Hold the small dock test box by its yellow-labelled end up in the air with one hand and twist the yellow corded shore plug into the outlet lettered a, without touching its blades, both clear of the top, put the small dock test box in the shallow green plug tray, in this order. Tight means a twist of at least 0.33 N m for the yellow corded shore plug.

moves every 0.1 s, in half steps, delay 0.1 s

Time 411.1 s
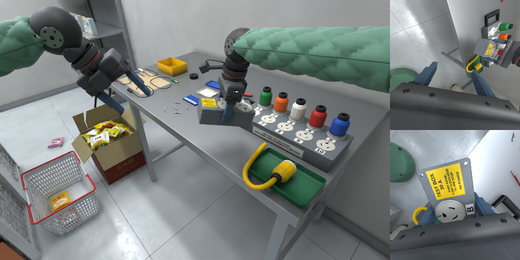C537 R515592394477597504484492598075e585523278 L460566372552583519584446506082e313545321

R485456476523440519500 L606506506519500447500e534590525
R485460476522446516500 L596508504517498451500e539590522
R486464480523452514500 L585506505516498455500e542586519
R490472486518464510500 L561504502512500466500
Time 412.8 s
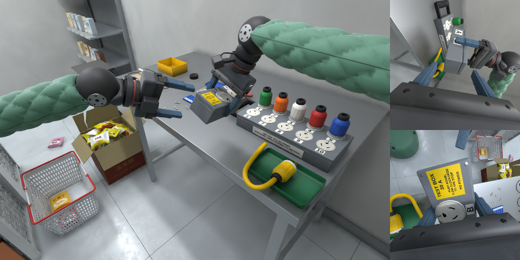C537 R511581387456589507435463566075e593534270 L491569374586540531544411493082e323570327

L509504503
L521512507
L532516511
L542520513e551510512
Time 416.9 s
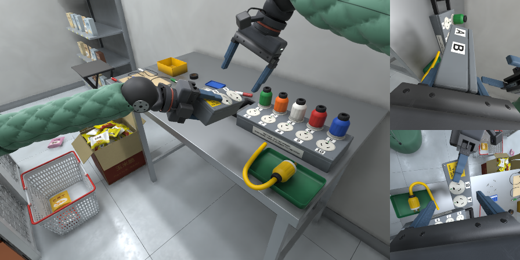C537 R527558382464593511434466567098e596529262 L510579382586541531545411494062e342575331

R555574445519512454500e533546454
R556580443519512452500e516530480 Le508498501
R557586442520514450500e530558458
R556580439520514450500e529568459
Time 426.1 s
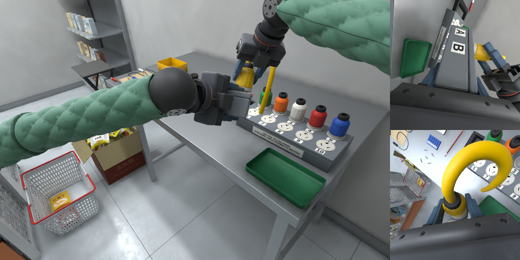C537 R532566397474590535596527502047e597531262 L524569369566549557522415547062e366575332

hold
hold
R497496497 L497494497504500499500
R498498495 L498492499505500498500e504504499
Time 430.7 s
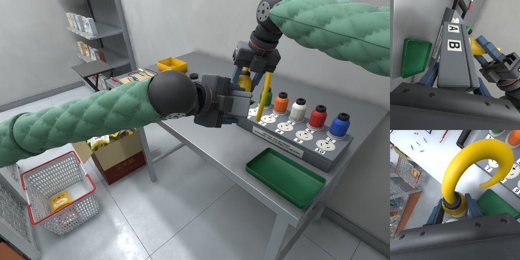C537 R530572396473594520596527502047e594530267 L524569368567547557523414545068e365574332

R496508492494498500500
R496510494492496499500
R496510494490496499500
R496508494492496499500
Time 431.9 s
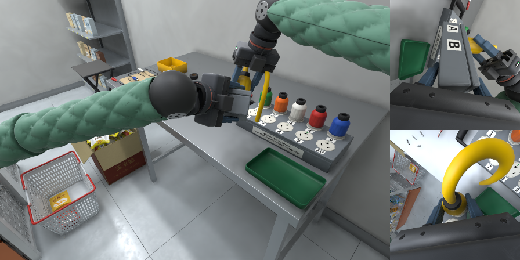C537 R530573397474596513596526501047e591528271 L525569369567546558522413543069e365574332

R496502494493522483500 L497486501508500496500
R498502495493522483500
R499502496493522483500
R499502496493522483500
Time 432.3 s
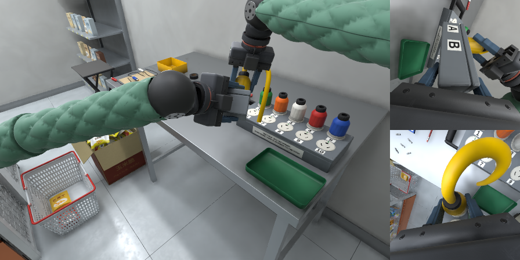C537 R530573397486598513598516487047e588523272 L524568369567545558521413544069e365575332

R498500495493522483500e472484530 L499490502507500498500
R498500495493524483500
R498498495493524483500
R498498495493524483500 L500488500
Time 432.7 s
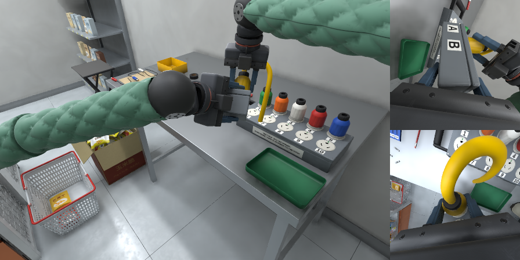C537 R531573397499600510596504473047e584519275 L524569369567546558521413544069e365575332

R498498495493522483500
R498498495
R498498495498510495500
R498498495499506497500
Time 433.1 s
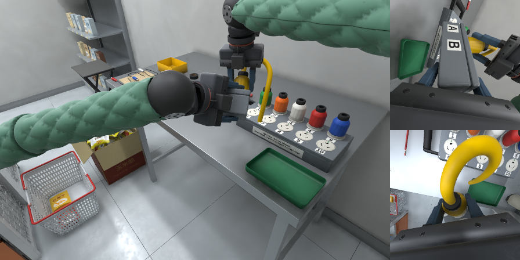C537 R531573397509599506592494462047e580514278 L524568369568545558521413544069e365575332

hold
hold
hold
R498492495503506497500
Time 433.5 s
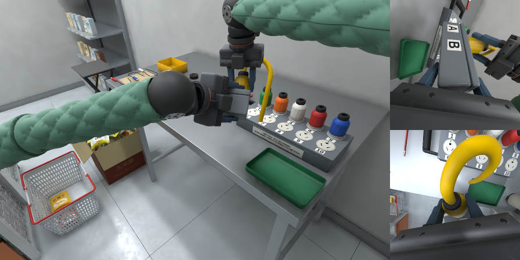C537 R531573397509599506592494462047e580514278 L524568369568545558521413544069e365575332

R500486494510506497500
R503480492513508498500
R503476492515506499500 L500488500507498498490
R501476492517506500500 L499490502505498498490
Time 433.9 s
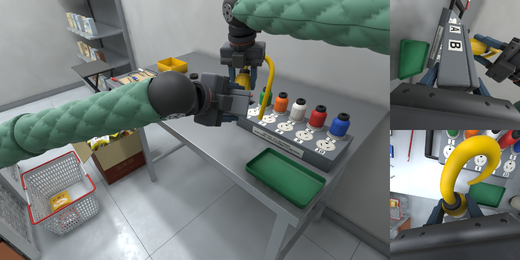C537 R532571396511598513591495459047e582514275 L524568369567545559521412543066e365575332

R503476492517506500500 L499490502505500498490
R501480492513504498500 L499490502505500498490
R501482492511504498500 L499492502505500498490
R499486491507502498500 L497494501503500497490
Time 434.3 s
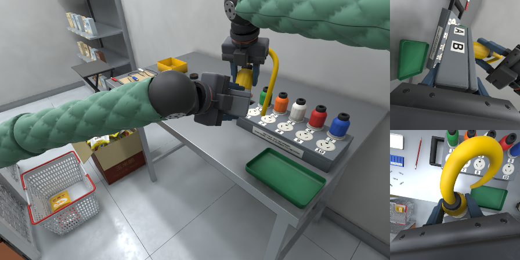C537 R533567396513596524590499456047e585514270 L524568369567545559521412543062e366575332

L497494501503500499490
hold
hold
hold
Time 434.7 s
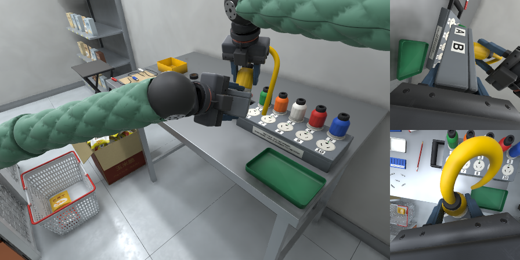C537 R533566395513596526589500455047e586514269 L524568369567544559521412542062e365575332

R498494495500500500500
hold
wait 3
R497490497503500499500
R499486497505502498500
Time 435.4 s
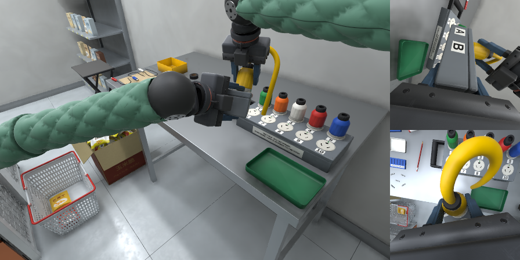C537 R533566395513596526589500455047e586514269 L524568369568544559521412542062e365575332

R501486498
R501486498503502497500
L498498499
R499490497503500499500
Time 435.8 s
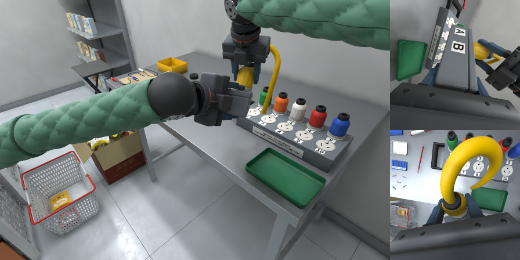C537 R534565396514595528589500454047e586514268 L525567370568542560520411540062e365575332

hold
hold
R497492497501500498523
R497494497
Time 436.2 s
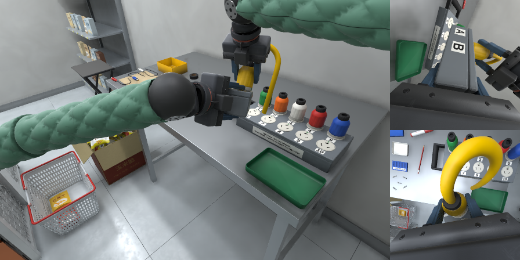C537 R534565396514595528589500454047e586514268 L525567370568542560520411540062e365575332

R498496495
R498496495
R498500495
R496500494500500500526
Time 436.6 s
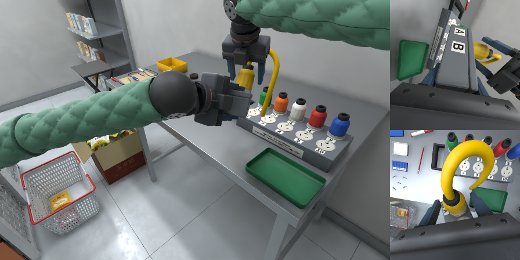C537 R534565396515595528589500454070e586514268 L525568370567545559521412543062e366575332

R494496487492498504500
R490490480485496507500
R482484466472490513500
R479480452461488520500e487508529
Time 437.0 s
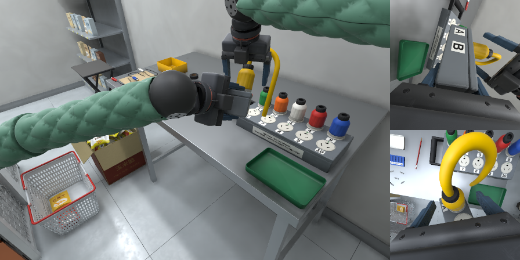C537 R533565393511597521590499456096e586513268 L525568370567545559521412543062e366575332

R475478444455486524500e489512532
R476478443454484528500
R474480446457486525500
R479486452465488521500
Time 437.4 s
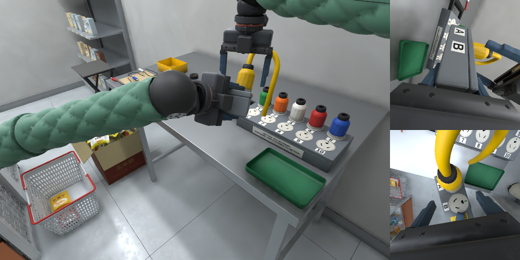C537 R528561382493599491594504466096e585514271 L525568370567545559521412543062e366575332

R482500462476492515500
R487518470
R488534474495500502500
R487540476
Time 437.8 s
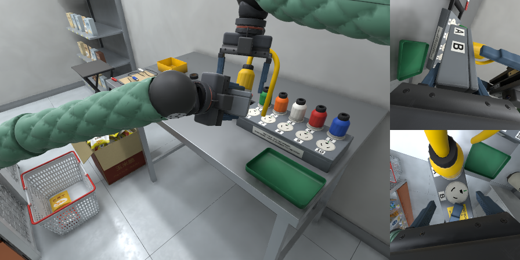C537 R525563376485596476595507469096e585516273 L525568370567545559521412543062e366575332

R488536481500500500500
R490530481
R493522485
R495510490500500500460
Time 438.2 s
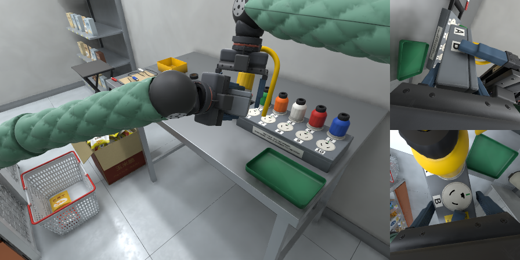C537 R523571372485596476595507469096e587519271 L525568370567545559521412543062e366575332

R498502495500500500460
R497498497500500500460
R497496497500500500460
R499496497500500500490
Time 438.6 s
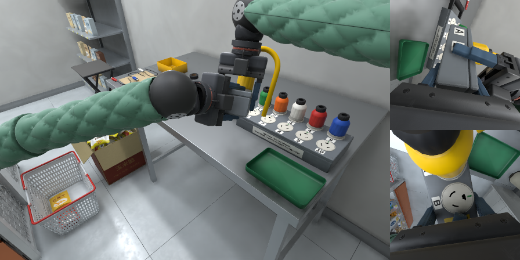C537 R523573371485596476595507469075e588520271 L525568370567545559521412543062e366575332

R499496497500500500490
R499496496501500498490
hold
hold
R499496497
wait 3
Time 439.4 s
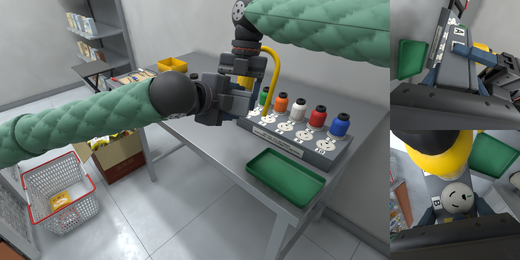C537 R523573371485596476595507469075e588520271 L525568370567544559521412543062e366575332

L494494498504500499516
Re495510515 L495492496
L493492495
hold
L495496496
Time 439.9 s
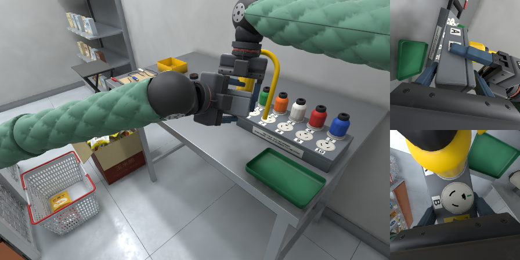C537 R523573371485596475595507469075e588521271 L524567369568544559521411541078e365575332

L494494494
L488490487e500500500
L478484477e489498500
L460472463e472494501
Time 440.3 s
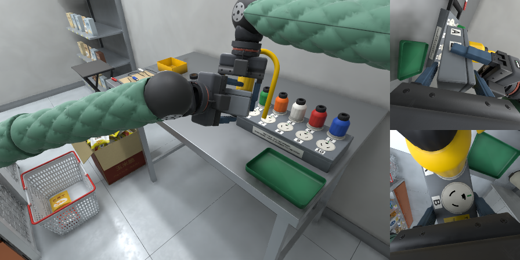C537 R523573371485596475595507469075e588521271 L523566368567543560521411541078e364575332

L445464451e461490501
L437456444e455488501
R501494498 L439460444e456490499
R510498495506494502500 L446460453e465484498
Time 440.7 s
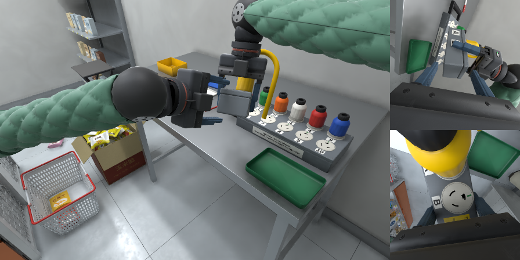C537 R523573371485596475595507469075e588521271 L512560358568543560521411541078e355572332

R521512488510484501500 L458474462e471490498
R543528481516472503500 L473482474
R559534476523462506500 L484484484
R572548470528454506500 L489494490
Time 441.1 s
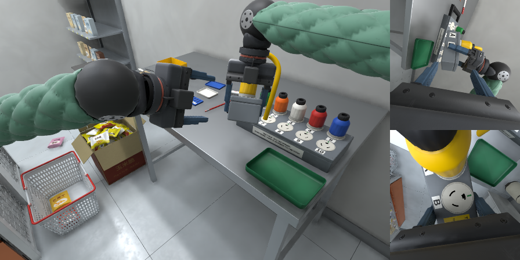C537 R529578369486597480598511484075e592525267 L504555352568543560521411541078e348568332

R575550467528448504500 L492494493
R575552467529446502500
R577554468530446500500 L492496497
R577552468529448497500
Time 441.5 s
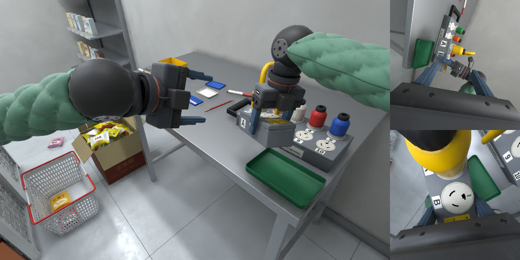C537 R545590363487599495596514525075e604542252 L503554351567543560521411541078e347568331

R575552467529448495500 L497496497
R568554471525454494500
R553554476521464495500
R533554484514476496500
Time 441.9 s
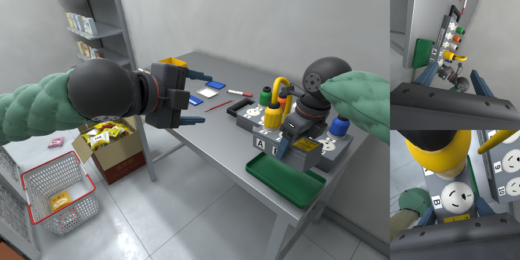C537 R561603357489599509581504558075e612562236 L503554351568543560521411541078e346568331

R516548491507488498500
R506536496504496499500
R499518497
R499504497
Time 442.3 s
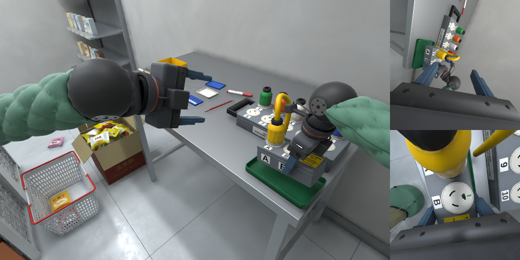C537 R564614356490599512576500565075e613571230 L503554351568543560521411541078e346568331

hold
hold
hold
hold
hold
